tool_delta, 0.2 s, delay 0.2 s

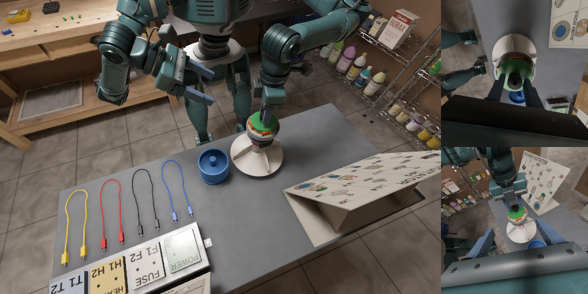R -40 325 396, 83 56 2, 2 1 -100, 88. L 117 434 400, 0 100 -1, 1 -1 -100, 38. Base. Camera 676, -3 83 55, 100 3 0

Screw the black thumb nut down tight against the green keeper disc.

R500500500 L500500500500500494485
